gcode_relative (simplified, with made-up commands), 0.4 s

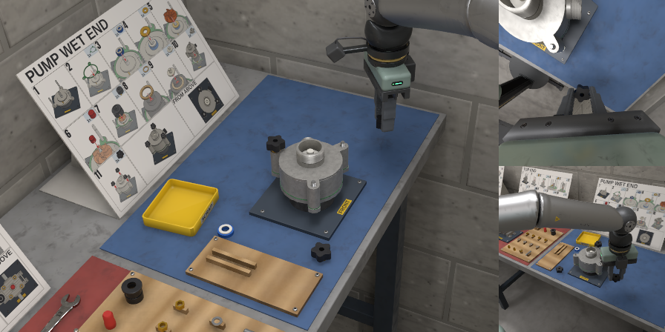R 430 -385 969, 0 0 -100, 62 -78 0, 28. Camera 71 607 1714, 43 -65 -62, -87 -49 -8

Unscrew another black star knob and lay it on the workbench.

G91 G1 X-6.9 Y-14.8 Z-46.7 A0.2 B-0.1 C-44.1 S0.4
